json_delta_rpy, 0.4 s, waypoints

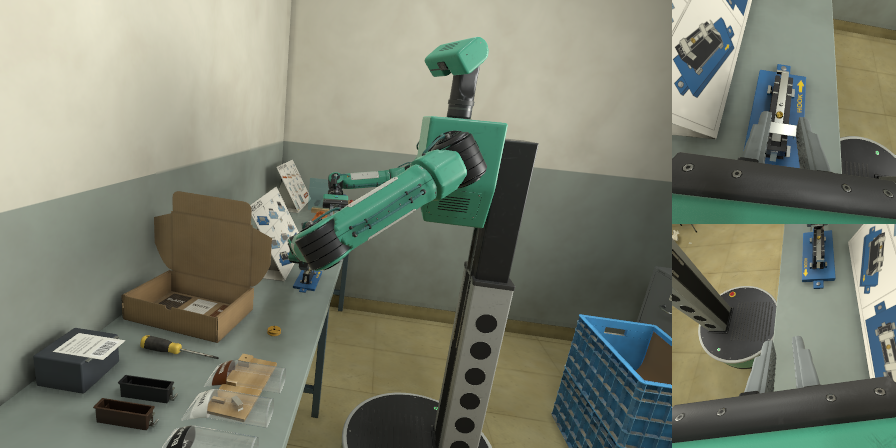R 443 -407 162, -15 73 -67, 98 20 -1, 19. L 480 -60 73, 0 -76 -65, -100 0 -1, 28. Base. Camera 243 1293 623, 11 -96 -27, -99 -14 9

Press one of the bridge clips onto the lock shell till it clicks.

{"right": {"position": {"x": 0.1, "y": 0.0, "z": -0.1}}, "left": {"position": {"x": 1.8, "y": 0.1, "z": -2.1}, "rotation": {"roll": -0.3, "pitch": 0.4, "yaw": 0.0}, "grip": 0.00}}
